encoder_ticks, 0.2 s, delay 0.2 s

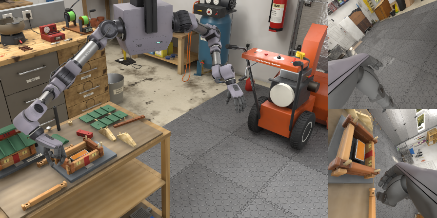R joints 26 53 53 87 -80 -113, 488 -630 853, 38 -13 -92, 30 95 -1, 14, tips 16 33 123, 22 63 125, 5 63 125, -11 40 65, -27 38 59. L joints -48 57 117 8 -30 50, 303 443 778, 0 0 -100, -100 0 0, 96, tips 15 12 123, 26 -105 124, 5 -106 125, -16 -106 122, -40 -102 103. Torso joints 444. Base. Camera 1709 -684 1755, -79 37 -49, 43 90 -1
2342,2652,2652,3036,1143,766,14,16,33,123,22,63,125,5,63,125,-11,40,65,-27,38,59,1499,2701,3377,2138,1712,2622,96,15,12,123,26,-105,124,5,-106,125,-16,-106,122,-40,-102,103,444,0,0,2048

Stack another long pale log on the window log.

2383,2608,2606,2946,1286,890,21,15,28,125,22,65,125,5,65,126,-11,40,66,-27,38,60,1499,2701,3377,2138,1712,2622,96,15,12,123,26,-105,124,5,-106,125,-16,-106,122,-40,-102,103,444,0,0,2048
